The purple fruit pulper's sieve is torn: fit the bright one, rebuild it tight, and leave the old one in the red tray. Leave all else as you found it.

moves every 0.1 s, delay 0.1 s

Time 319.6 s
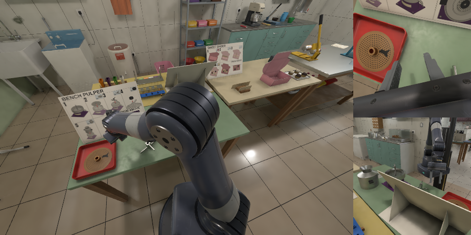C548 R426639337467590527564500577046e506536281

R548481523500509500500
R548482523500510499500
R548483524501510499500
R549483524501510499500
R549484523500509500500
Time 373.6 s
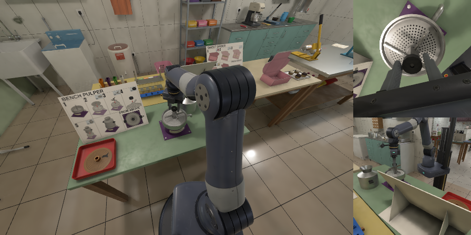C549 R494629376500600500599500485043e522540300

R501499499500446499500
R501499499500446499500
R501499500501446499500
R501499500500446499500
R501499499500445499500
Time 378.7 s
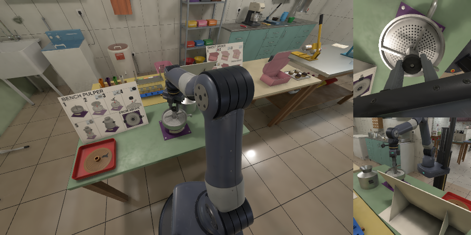C549 R494630375501600499578498438034e522540301

R500499499502548502500
R500499499502547502500
R500499499502548502500
R500499499502549502500
R500499499502547502500
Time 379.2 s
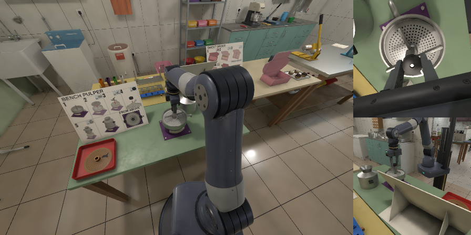C549 R494630375501600499500499400034e522540301

R500499499502541502500
R500499499501534501500
R500499499501521501500
hold
hold
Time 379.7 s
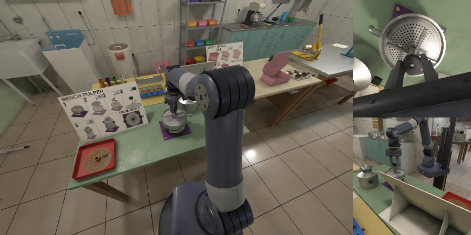C549 R494630375500600499445499416034e522540300

hold
R500499499501501500512
R501499499
hold
hold
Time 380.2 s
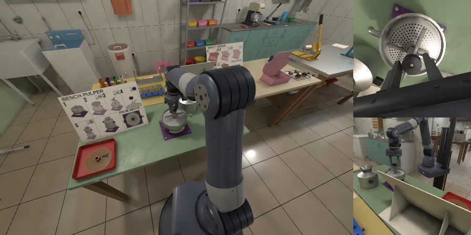C549 R494630375500600500445500417046e522540300

hold
hold
R501488499
R501478501500501501509
R505477507502504502500
R510482515504507503522
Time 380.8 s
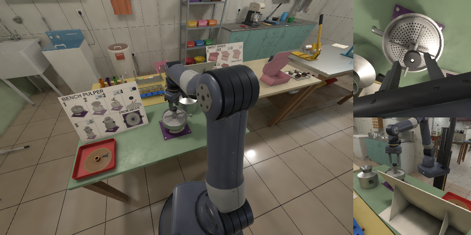C549 R495623377499600501442500418055e523539299

R515487525506510505500
R518492532507511505519
R520496536507512505500
R521498537507513506519
R521500537507513506500
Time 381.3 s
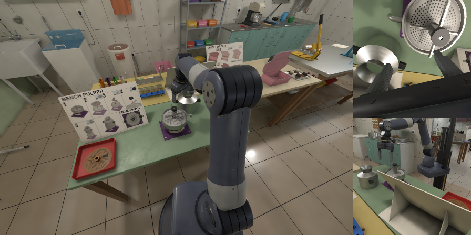C549 R505619395491599514426503433092e528541304

R520501536507512506517
R519503534507512506500
R520505534508512505505
R519507532508512505500
R518509531507511505500
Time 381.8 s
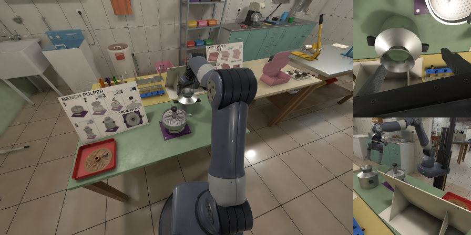C549 R515622414486595529412502452110e532547313

R514512524506510505500
R510513516505508504500
R505508507503504502500
hold
hold
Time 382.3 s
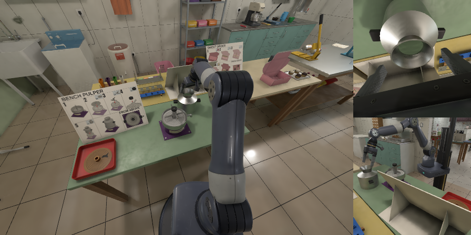C549 R519627422485591537407500463110e534550317

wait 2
R498511505
R496522510
R496524510
R497519507
R498516506
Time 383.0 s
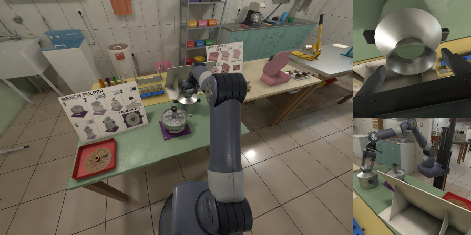C549 R518636426485592537407500463110e533556323

R498513505
R499508503
hold
hold
R501499499500500500470
